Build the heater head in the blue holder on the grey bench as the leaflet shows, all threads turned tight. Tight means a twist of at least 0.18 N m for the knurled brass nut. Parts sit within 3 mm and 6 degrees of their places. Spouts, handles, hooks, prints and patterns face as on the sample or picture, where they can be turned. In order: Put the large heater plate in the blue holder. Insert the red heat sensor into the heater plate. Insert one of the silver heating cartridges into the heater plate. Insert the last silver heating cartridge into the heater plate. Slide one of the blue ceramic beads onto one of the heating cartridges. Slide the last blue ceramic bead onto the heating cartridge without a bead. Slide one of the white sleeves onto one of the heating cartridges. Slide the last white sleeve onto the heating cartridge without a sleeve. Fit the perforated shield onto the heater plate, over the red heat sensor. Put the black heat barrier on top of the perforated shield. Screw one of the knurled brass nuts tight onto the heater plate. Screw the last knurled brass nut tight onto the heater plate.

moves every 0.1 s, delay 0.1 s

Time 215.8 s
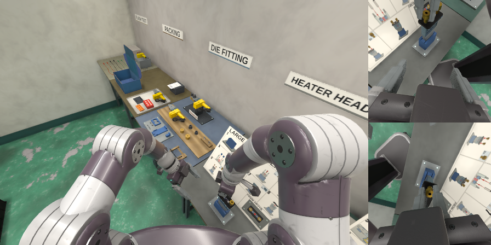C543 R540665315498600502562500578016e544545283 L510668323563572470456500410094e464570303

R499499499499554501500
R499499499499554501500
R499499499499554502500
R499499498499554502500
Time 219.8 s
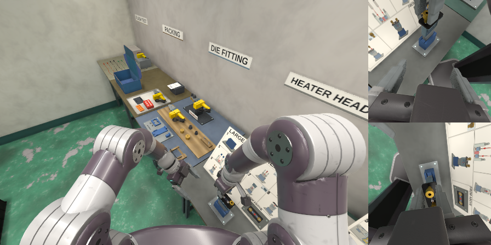C543 R540666315498600501572501569026e544546284 L510669323563572470456500410094e464570303

R500499499501445500500
R500500499501446499500
R500500499502445499500
R500499499502446499500
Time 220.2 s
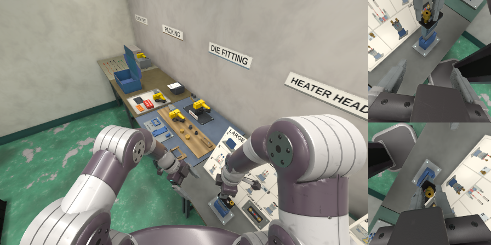C543 R540666315498600501496498600026e544546283 L510669323563572470456500410094e464570303

R500499499501447499500
R500499499501446499500
R500499499501446499500
R499499500501446499500
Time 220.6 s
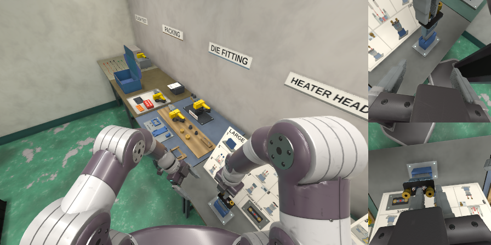C543 R540666315498600501424498565026e544546283 L510669323563572470456500410094e464570303

R499499500501449500500
R500499499501469500500
hold
R500500498500499500500
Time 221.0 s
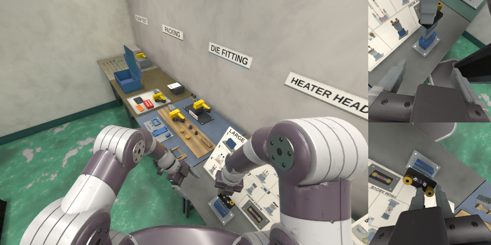C543 R540666315498600502402497522026e544546283 L510669323563572470456500410094e464570303

R500500499500500500474
hold
hold
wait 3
R500499499500523500500
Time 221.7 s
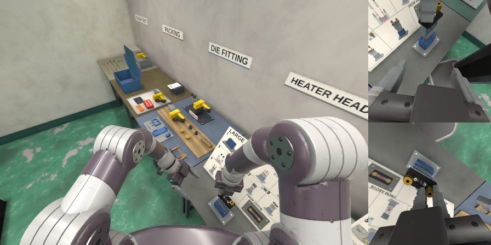C543 R540666315498600501402497521016e544546283 L510669323563572470456500410094e464570303

R500499499499547501500
R499499499499554501500
R499499499499554500500
R499499499499554501500
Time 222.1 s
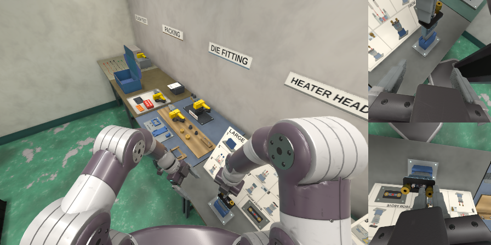C543 R540666315498600502436497577016e544546283 L510669323563572470456500410094e464570303

R500499499499554501500
R500499499499554501500
R499499499499555501500
R499499499499554501500
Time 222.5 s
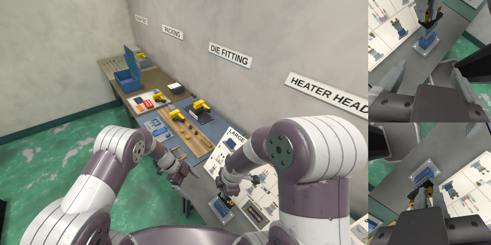C543 R540666315498600502515499599016e544546283 L510669323563572470456500410094e464570303

R499499499499554501500
R499499499499554501500
R500499499499554501500
R500499499499555502500
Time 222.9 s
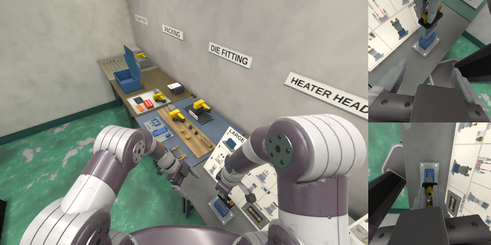C543 R540666315498600502583500556016e544546284 L510669323563572470456500410094e464570303

R499499499499554502500
R499499499499554501500
R499499499499554501500
R499499499499555501500
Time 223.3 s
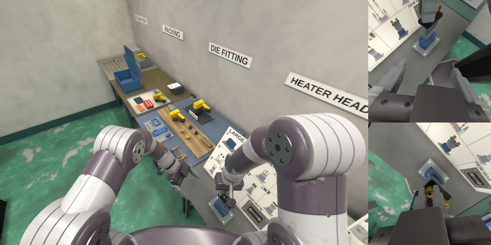C543 R540666315498600502597502476016e544545284 L510669323563572470456500410094e464570303

R499499499499554501500
R499499499499554502500
R499499499499554502500
R499499499499553501500
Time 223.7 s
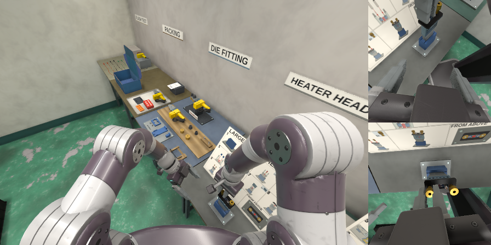C543 R540666315498600501547502412016e544545285 L510669323563572470456500410094e464570303

R499499499499555501500
R499499499500555501500
R500499499499553501500
R500499499499554501500
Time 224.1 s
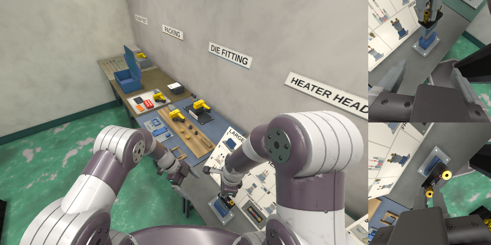C543 R540666315498600501466501406016e544545285 L510669323563572470456500410094e464570303

R499499499499554501500
R499499499499554501500
R499499499499550501510
R499499499499531500500
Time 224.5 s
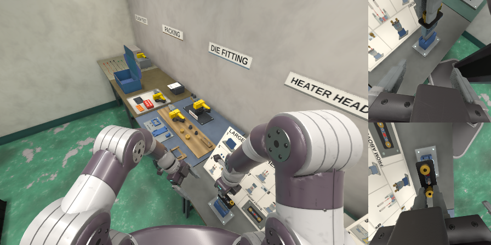C543 R540666315498600501408498461019e544545286 L510669323563572470456500410094e464570303

R500499499500510500500
R500500499
R500500498500496500500
R500499499500477500500
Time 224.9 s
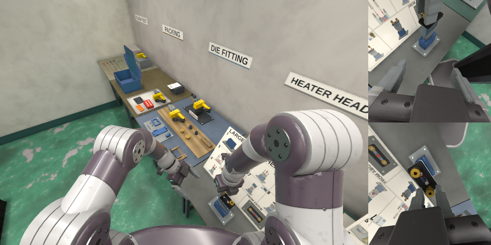C543 R540666315498600501403498478026e544545286 L510669323563572470456500410094e464570303

R499499499501456500500
R499499499501447499500
R500499499501445499500
R500499499501445500500
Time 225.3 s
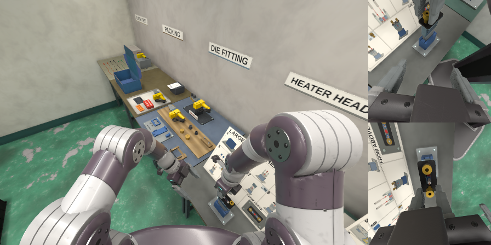C543 R540666315498600501436500423026e544545285 L510669323563572470456500410094e464570303

R500499499501446500500
R500499499502446499500
R500500499502446499500
R500500499501446499500
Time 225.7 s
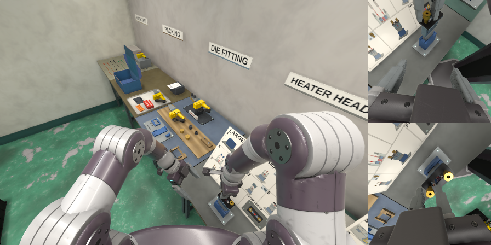C543 R540666315498600502515502401026e544545285 L510669323563572470456500410094e464570303

R500499500501446499500
R499499499501447499500
R500499499501447499500
R500499499501445499500
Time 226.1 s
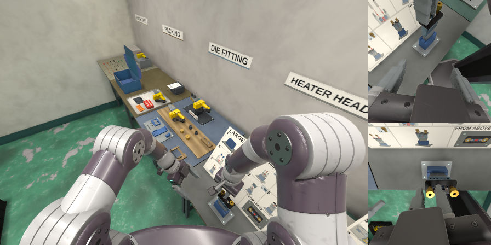C543 R540666315498600502583503444026e544545284 L510669323563572470456500410094e464570303

R500499499500446499500
R500500499500446499500
R500500499501445499500
R500499499501445499500
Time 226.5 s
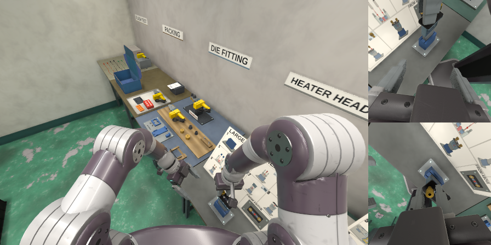C543 R540666315498600501597502524026e544546284 L510669323563572470456500410094e464570303

R500499499501445499500
R499499499501446500500
R499499499501447500500
R500499499502446499500
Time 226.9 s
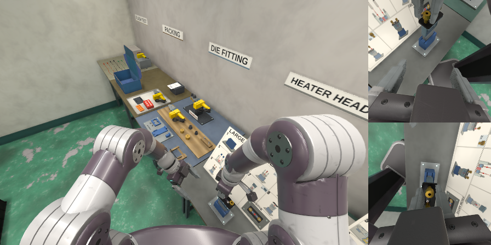C543 R540666315497600501547500588026e544546284 L510669323563572470456500410094e464570303

R500499499502445499500
R500500499501446499500
R500500500501446499500
R500499500501446499500
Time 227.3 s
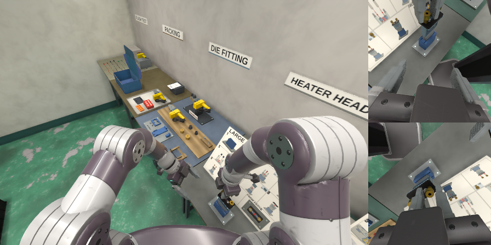C543 R540666315498600501466498594026e544546283 L510669323563572470456500410094e464570303

R500499499501445499500
R500499498501445499500
R500499499501450500500
R500499499501470500500
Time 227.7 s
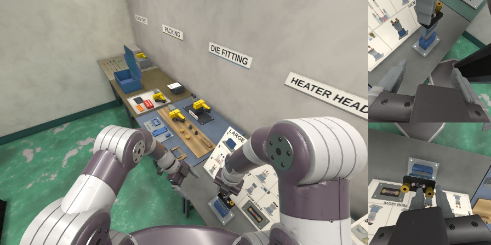C543 R540666315498600501408498538026e544546283 L510669323563572470456500410094e464570303

R500499499501490500500
hold
R499500499500500500474
hold
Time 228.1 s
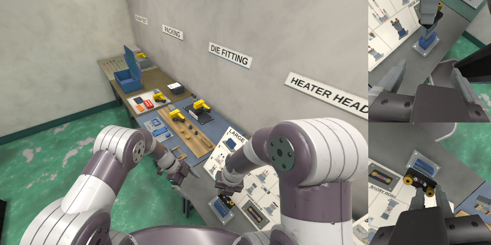C543 R540666315498600502402497521021e544546283 L510669323563572470456500410094e464570303

hold
hold
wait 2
R500500499499523500500
R500500499499547501500
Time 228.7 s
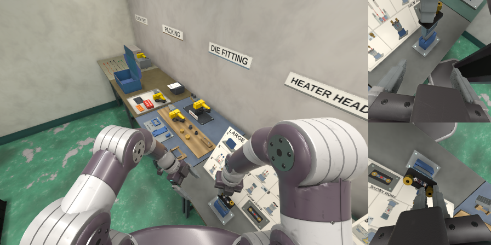C543 R540666315498600502403497526016e544546283 L510669323563572470456500410094e464570303

R500500499499554501500
R500500499499553501500
R500500499499554501500
R499500499499555501500
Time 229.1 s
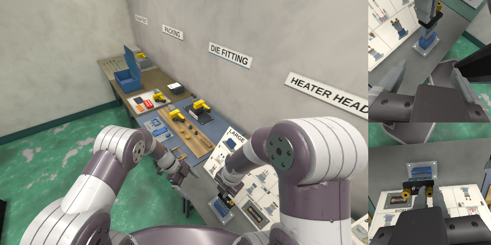C543 R540666315498600502453497588016e544546283 L510669323563572470456500410094e464570303

R499500499498555501500
R499500499498554501500
R500500499499554501500
R500499499499554501500
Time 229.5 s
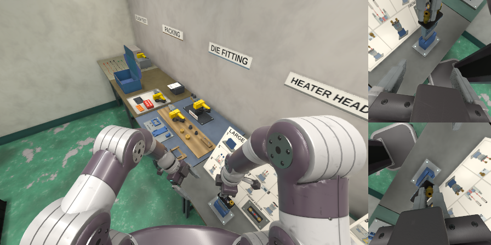C543 R540666315498600501525499597016e544546283 L510669323563572470456500410094e464570303

R499499499499554501500
R499500499499554501500
R499500499499554502500
R499499499499555502500
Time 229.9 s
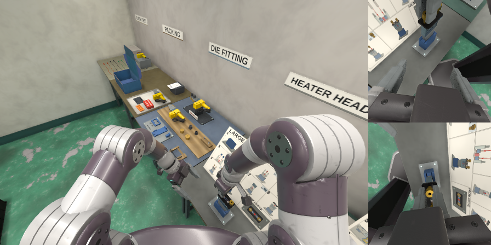C543 R540666315498600501593501537016e544546284 L510669323563572470456500410094e464570303

R499499499499554501500
R499500499499555501500
R499500498499554501500
R500500498499554502500
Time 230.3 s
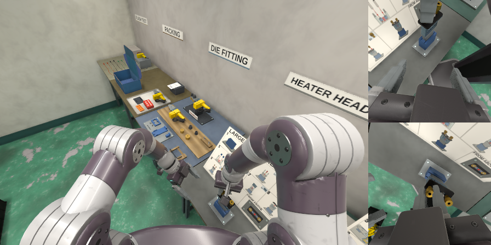C543 R540666315499600501590502456016e544546284 L510669323563572470456500410094e464570303

R500500499499554502500
R499500499499554501500
R499500499499554501500
R499500499499554501500
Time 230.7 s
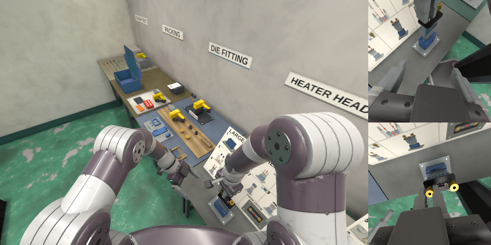C543 R540666315498600501528502404016e544545285 L510669323563572470456500410094e464570303

R500500499499554501500
R500500499499554501500
R500500499499555501500
R499500499499555501500
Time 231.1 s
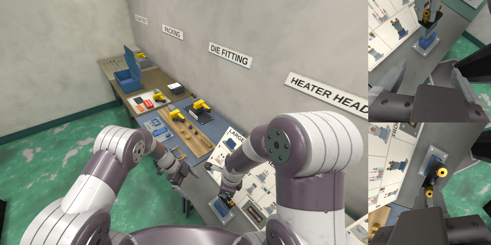C543 R540666315498600501448500415016e544545285 L510669323563572470456500410094e464570303

R499500499499554501500
R499500499499550501510
R499500499499531501500
hold
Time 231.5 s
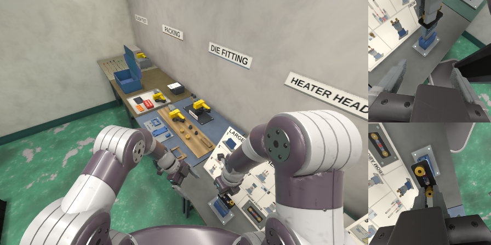C543 R540666315498600501403498475026e544545286 L510669323563572470456500410094e464570303

R500499499500501500500
R500499499501496500500
R500499499501477500500
R500499499501457499500
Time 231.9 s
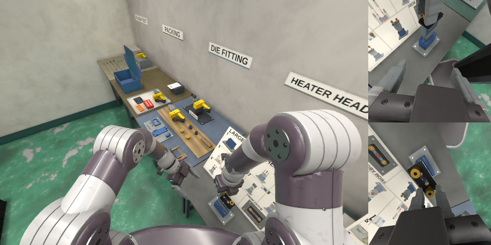C543 R540666315498600502404498471026e544545286 L510669323563572470456500410094e464570303

R500499499501448499500
R500499499501447499500
R500499500501447500500
R499499499501446500500
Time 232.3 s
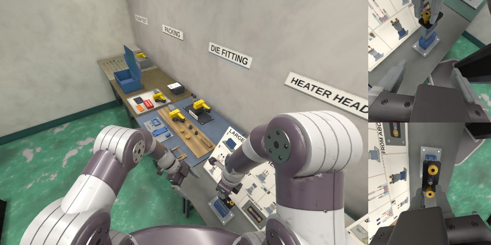C543 R540666315498600501452500412026e544545285 L510669323563572470456500410094e464570303

R499500499501447499500
R500500499501447499500
R500499499501447499500
R500499499501447499500
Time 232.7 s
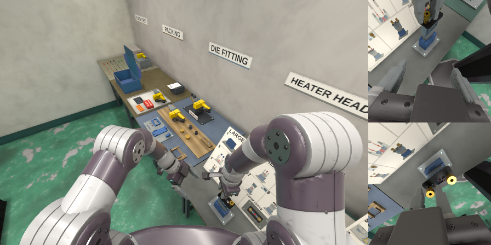C543 R540666315498600501522502403026e544546285 L510669323563572470456500410094e464570303

R500499499501446499500
R500499499501446500500
R500499499501447500500
R500500499501446499500
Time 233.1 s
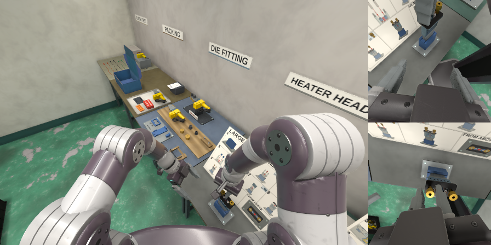C543 R540666315497600502591503459026e544546284 L510669323563572470456500410094e464570303

R500500499501447499500
R499499499501447499500
R500499499501446499500
R500499499501446499500
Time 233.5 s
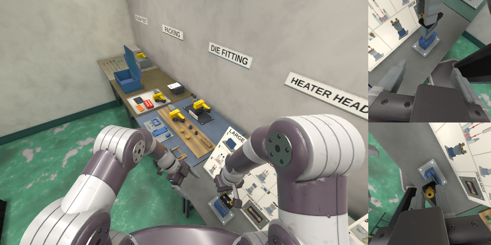C543 R540666315498600501592502539026e544546284 L510669323563572470456500410094e464570303

R500499499501447499500
R500499499501447499500
R500500499501446499500
R500500499501447500500
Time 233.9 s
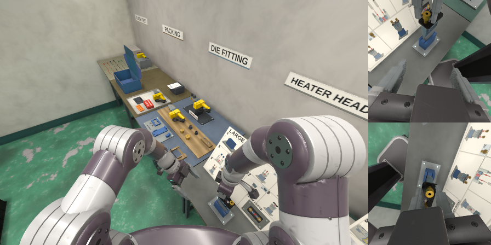C543 R540666315498600501534500594026e544546284 L510669323563572470456500410094e464570303

R500499500501447500500
R500499499502447499500
R499499499502446499500
R499499499501446499500
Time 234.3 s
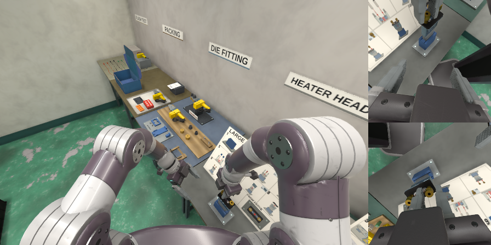C543 R540666315498600501454498589026e544546283 L510669323563572470456500410094e464570303

R500499499501447499500
R500500499501451500500
R500500499501470500500
hold
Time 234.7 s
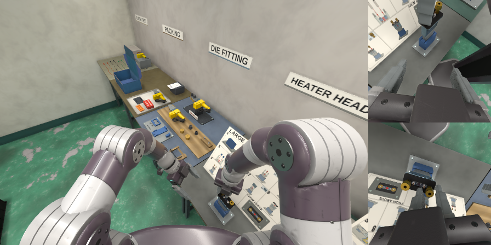C543 R540666315498600501408497538026e544547283 L510669323563572470456500410094e464570303

R500499499500499500500
R500499499500500500474
hold
hold
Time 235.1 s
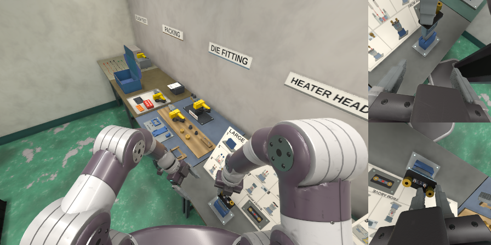C543 R540666315498600502404497529016e544547283 L510669323563572470456500410094e464570303

hold
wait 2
R500499499500522500500
R500499499499543500500
R500499499499550501500
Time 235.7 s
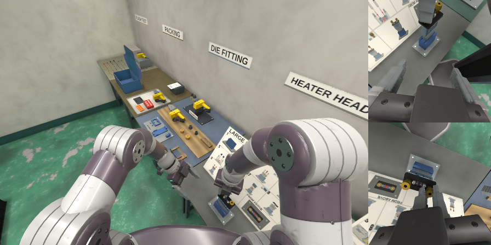C543 R540666315498600502419497559016e544546283 L510669323563572470456500410094e464570303

R499499499499550501500
R499499499499550501500
R499499499499550501500
R499499499499550501500
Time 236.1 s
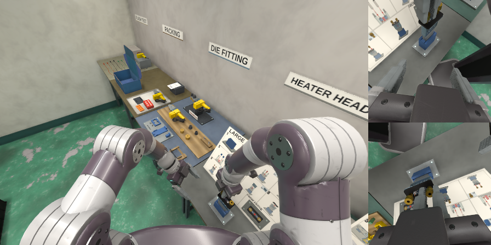C543 R540666315498600502483498598016e544546283 L510669323563572470456500410094e464570303

R499499499499550501500
R500499499499550501500
R500499499499550501500
R499499499499550501500
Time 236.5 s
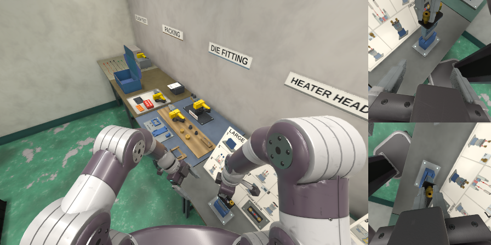C543 R540666315498600502557499582016e544546283 L510669323563572470456500410094e464570303

R499499499499550501500
R499499499499550502500
R499499499499550502500
R499499499499550501500
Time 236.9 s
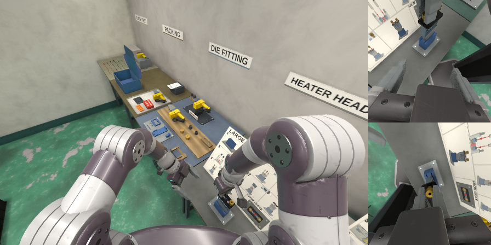C543 R540666315498600502598502520016e544546284 L510669323563572470456500410094e464570303

R499499499499550501500
R499499499499551501500
R499499499499550502500
R499499499499549502500
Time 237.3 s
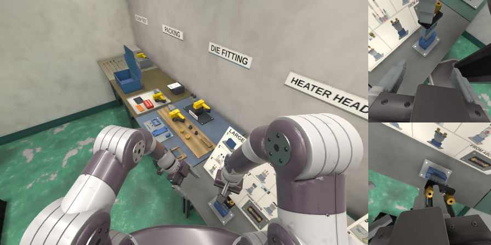C543 R540666315498600501584502446016e544546284 L510669323563572470456500410094e464570303

R499499499499550501500
R499499499499551501500
R499499499500549501500
R500499499500549501500
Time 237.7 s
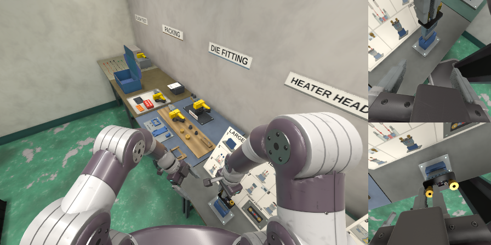C543 R540666315498600501531502405016e544546285 L510669323563572470456500410094e464570303

R500499499499550501500
R499500499499550501500e500499504
R499500499499546501500
R499499499500529501500
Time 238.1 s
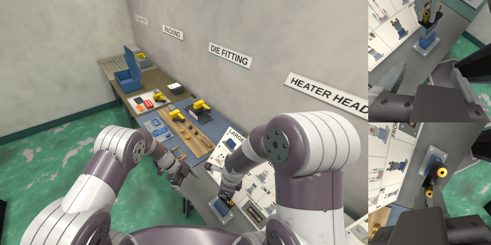C543 R540667315498600501450500413016e544546286 L510670323563572470456501410094e464571303

R500499499500510500500
hold
hold
R500499499500520501500
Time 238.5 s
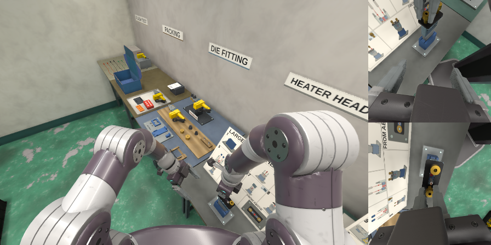C543 R540667315498600501443500418016e544546286 L510670323563572470456500410094e464571303

R499500499499541501500
R499500499499547501500
R499499498499545501510
R499499499499528501500
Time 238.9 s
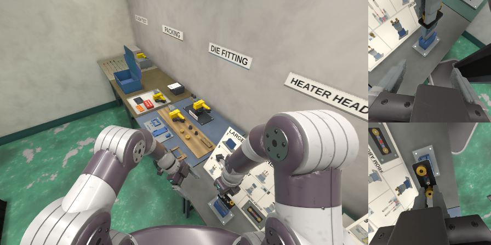C543 R540667315498600502404498471016e544546286 L510670323563572470456500410094e464571303

R499499499500509500500
R499499499500501500500
hold
R500500499
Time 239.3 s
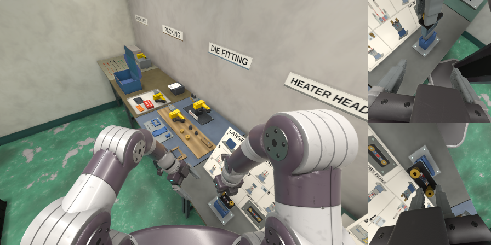C543 R540667315498600502402498478026e544546286 L510670323563572470456500410094e464571303

R500500499500496500500
R500499499500478500500
R500499499501459500500
R500499499501451499500
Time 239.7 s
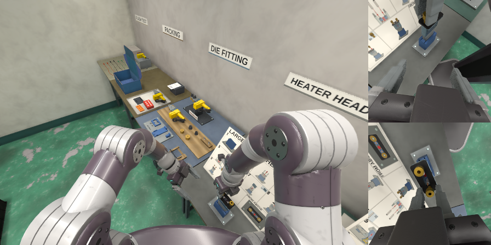C543 R540667315497600501414498448026e544546286 L510670323563572470456500410094e464571303

R500499499501449499500
R499499499501449500500
R500499499501450500500
R500499499501449499500
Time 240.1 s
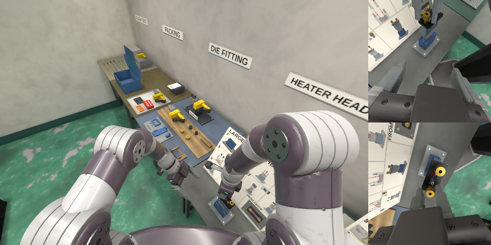C543 R540667315498600501476501403026e544546286 L510670323563572470456500410094e464571303

R500500499501449499500
R500500499501449500500
R500499499501449500500
R500499499501450499500
